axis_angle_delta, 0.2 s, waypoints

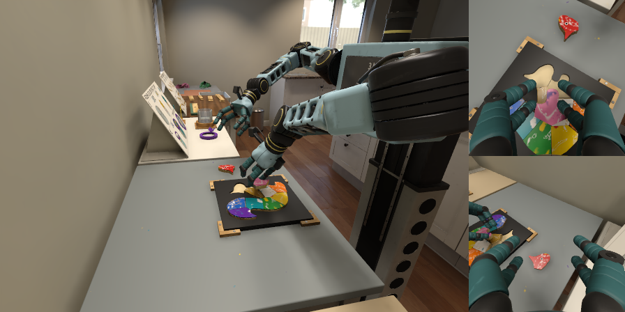R 446 -247 160, 63 53 -57, 64 -77 0, 79, tips 19 -48 131, 19 48 131, -19 48 131, -19 -48 131. L 405 -23 73, 27 -43 -86, -85 -53 0, 31, tips 19 24 131, 19 -24 131, -19 -24 131, -19 24 131. Base. Camera 579 593 422, -17 -90 -41, -98 18 1

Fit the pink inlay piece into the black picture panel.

right position: 0.0 0.0 0.0; gripper: 8.0; thumb: 0.0 0.0 0.0; index: 0.0 0.0 0.0; middle: 0.0 0.0 0.0; ring: 0.0 0.0 0.0
left position: -0.2 -3.3 -0.3; rotation: -0.03 -0.01 -1.00 15.5; gripper: 3.1; thumb: 0.0 0.0 0.0; middle: 0.0 0.8 -0.2; ring: 0.0 -0.7 -0.1
base: 0.0 0.0 0.0
